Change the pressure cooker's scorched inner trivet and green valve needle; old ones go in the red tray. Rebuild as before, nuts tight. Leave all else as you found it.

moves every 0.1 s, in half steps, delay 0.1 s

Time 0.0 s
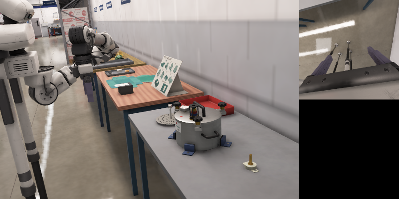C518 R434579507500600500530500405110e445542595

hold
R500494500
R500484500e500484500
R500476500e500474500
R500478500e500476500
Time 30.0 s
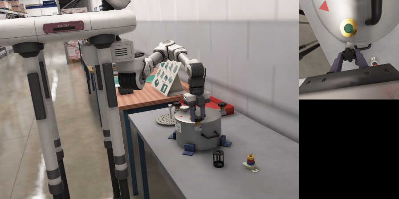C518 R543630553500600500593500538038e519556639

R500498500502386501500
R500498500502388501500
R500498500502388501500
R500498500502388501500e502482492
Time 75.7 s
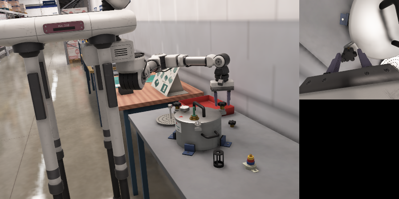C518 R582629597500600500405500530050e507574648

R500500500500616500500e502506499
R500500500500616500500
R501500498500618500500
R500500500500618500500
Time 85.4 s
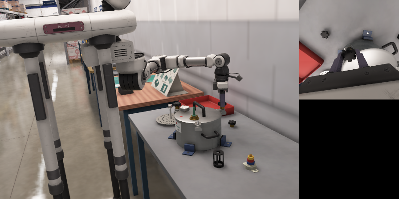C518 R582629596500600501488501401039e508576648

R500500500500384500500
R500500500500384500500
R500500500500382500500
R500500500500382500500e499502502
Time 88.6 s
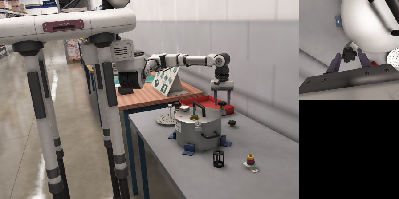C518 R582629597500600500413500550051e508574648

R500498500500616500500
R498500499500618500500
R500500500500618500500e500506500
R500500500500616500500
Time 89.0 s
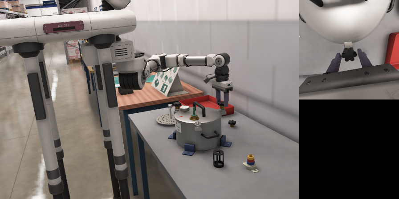C518 R582628596500600501483499599051e507574648

R500500500499616502500
R500500500499618502500
R500502500500618500500
R500502500500618500500e499510502
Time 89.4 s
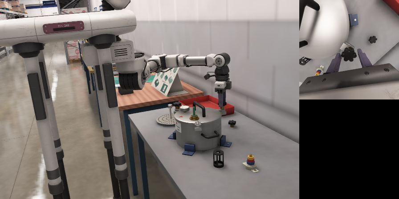C518 R582628596500600501564500577051e508574648

R500500500500618500500
R500500500499616502500
R500500500499616502500
R500500500499618502500
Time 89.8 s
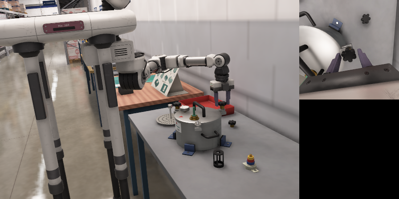C518 R582628597500600501599500511051e508575648

R500500500498618499500e500506500
R500500500498616499500
R500500500500616500500
R500498500500618500500
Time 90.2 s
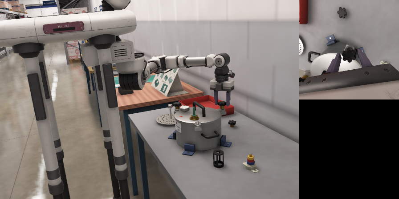C518 R582629597500600500572500431051e507576648

R500500500500618500500
R500500500500610500460
R500500500500568500460
R500500500500524500460e502506501
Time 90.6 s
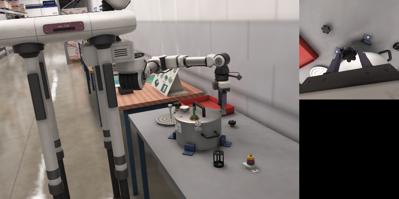C518 R582628597500600500489500401051e507576648

R500500500500504500500
hold
R500500500500500500460
hold
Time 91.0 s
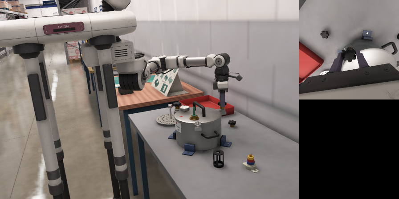C518 R582628596500600500484500401039e508577648

hold
R500500500500452500500
R500500500500402500500
R500500500502384501500e502500501
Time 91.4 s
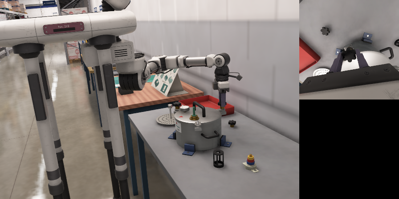C518 R582628596500600500519500402039e507576648

R500500500502384501500
R500500500500384500500
R500500500500382500500
R500500500502382501500e502498501
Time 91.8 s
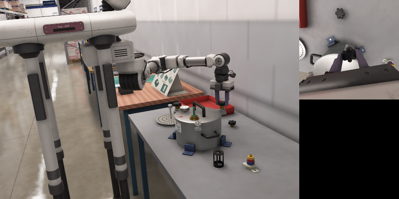C518 R582628596500600500581500442039e507576648

R500500500500382500500
R500500500500384500500
R500500500500384500500
R502500501500382500500e502502501
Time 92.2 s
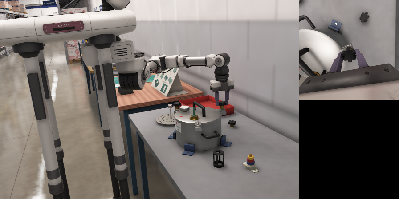C518 R582628596500600500594500535039e507575648

R502500501500382500500
R502500501500382500500
R502500501500382500500
R502500501500382500500
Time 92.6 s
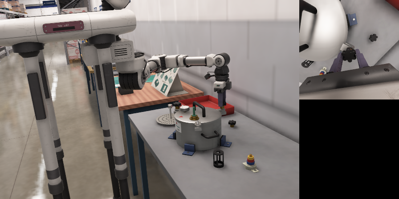C518 R582628596500600500543500590039e507575648

R502500501501382498500e498500501
R502500501502384499500
R502500501502384501500
R502500501500382500500
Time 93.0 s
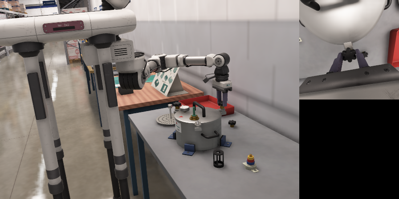C518 R582628596500600500449500586039e507574648

R502498501500390500500
R501496502502430501500
R499494502
Re500502500
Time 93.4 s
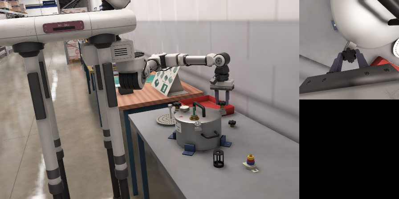C518 R582628596499600500413499549039e507573648

R500498500
hold
hold
R500484500
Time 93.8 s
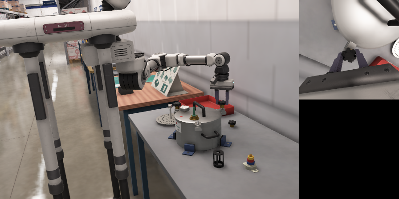C518 R582627596500600501413499549039e508573648

R501470502500502500500
R500466513500516500500
R500474527500536500500
R502500549500564500500
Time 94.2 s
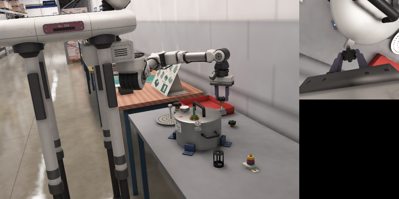C518 R582622598500600501417499556039e507571648

R503526568500588500500
R500548577498600499500
R501560580500604500500
R500568577500602500500
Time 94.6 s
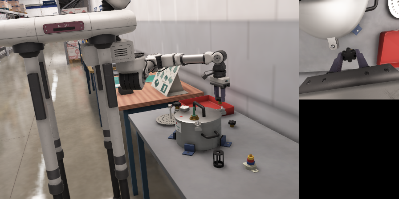C518 R583628613500600500468500595039e501574650

R501574573500600500500e473540507
R502578571500594500500e478542504
R501582567500590500500
R501586561502580501500
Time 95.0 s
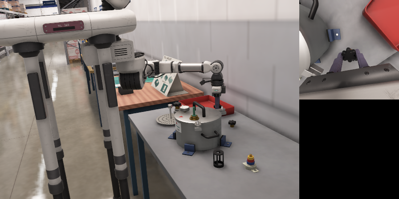C518 R584645629500600500539500592039e496582651

R499586552502568499500
R500580534501548498500
R501568519500528500500
R500548506
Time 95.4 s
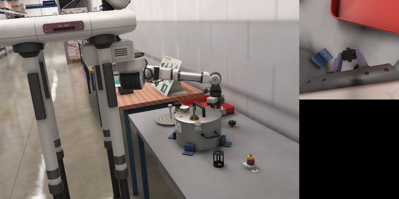C518 R584664638500600500575500566039e495591651

R499528502
hold
hold
R500500500
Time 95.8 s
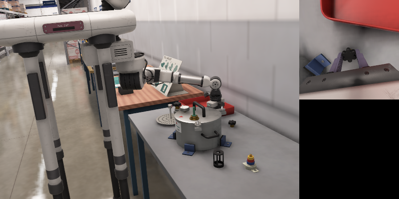C518 R584667639500600501576500565039e495592650

hold
hold
hold
R500500500500500500513
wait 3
